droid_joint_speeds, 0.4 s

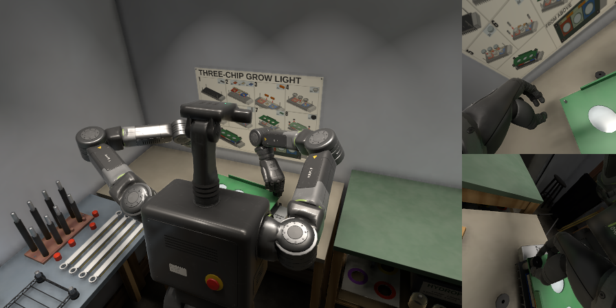R joints 114 4 -114 74 -55 108 22, 456 -58 99, 0 0 -100, -75 -66 0, 11, tips 15 28 124, 15 64 126, 7 45 63, -10 43 56, -22 41 51. L joints 130 65 -117 121 70 -64 60, 494 269 153, 0 0 -100, -100 2 0, 18, tips 15 -30 125, 24 -63 126, 6 -63 125, -10 -40 66, -21 -39 60. Torso joints 189. Base. Camera -460 -323 896, 76 37 -54, 39 -92 -7

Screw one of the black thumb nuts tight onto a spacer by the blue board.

[-0.04, 0.12, 0.02, -0.09, 0.29, -0.14, 0.59, 1.00, 0.000, 0.000, 0.000, 0.000, 0.000, 0.000, 0.000, 0.000, 0.000, 0.000, 0.000, 0.000, 0.000, 0.000, 0.000, 0.00, 0.00, 0.00, 0.00, 0.00, 0.00, 0.00, 0.81, 0.000, 0.000, 0.000, 0.000, 0.000, 0.000, 0.000, 0.000, 0.000, 0.000, 0.000, 0.000, 0.000, 0.000, 0.000, 0.000, 0.000, 0.000, 0.000]
